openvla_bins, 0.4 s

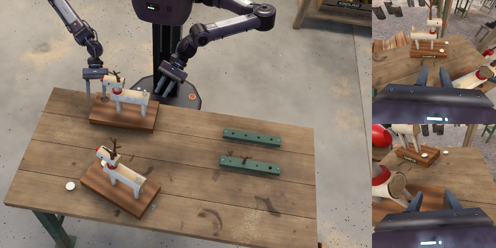R -407 -131 1760, 2 100 3, -100 2 -8, 58. L -102 -129 1588, -51 86 8, -81 -51 28, 28. Base. Camera 1547, 6 -55 -83

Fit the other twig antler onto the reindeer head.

131 127 128 128 127 128 134 131 127 128 128 127 128 65 136 118 128
